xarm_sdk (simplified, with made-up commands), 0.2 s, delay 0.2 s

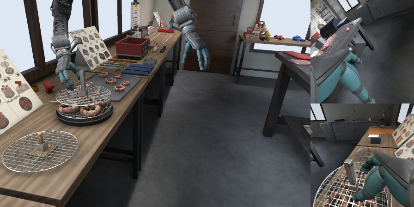R 281 -389 1004, 45 36 -82, 62 -79 0, 65, tips 15 7 125, 24 87 126, 7 87 126, -10 41 61. L 562 44 1103, 0 0 -100, -100 0 0, 96, tips 15 12 123, 21 -106 124, 4 -106 125, -13 -107 122. Base. Camera 1245 -740 1368, -70 58 -42, 63 78 5
right.set_servo_cartesian([280.7, -388.9, 1004.0, -179.8, -35.2, 38.0])
right.set_gripper_position(572)
right.move_thumb(15.2, 6.9, 125.0)
right.move_index(23.5, 86.5, 125.9)
right.move_middle(6.6, 86.6, 126.1)
right.move_ring(-9.9, 40.8, 60.5)
left.set_servo_cartesian([562.0, 43.8, 1102.7, 180.0, -0.1, -90.0])
left.set_gripper_position(850)
left.move_thumb(15.0, 12.0, 123.1)
left.move_index(21.1, -105.6, 124.2)
left.move_middle(4.0, -106.2, 125.3)
left.move_ring(-12.6, -106.9, 121.5)
base.move(0.0, 0.0, 0.0)

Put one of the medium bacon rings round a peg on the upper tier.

right.set_servo_cartesian([196.4, -423.8, 1016.7, -179.5, -25.2, 26.7])
right.set_gripper_position(736)
right.move_thumb(14.8, -2.5, 124.6)
right.move_index(23.4, 96.0, 125.5)
right.move_middle(6.6, 96.3, 125.8)
right.move_ring(-9.9, 40.8, 65.5)
left.set_servo_cartesian([561.6, 44.4, 1102.6, 180.0, 0.0, -90.0])
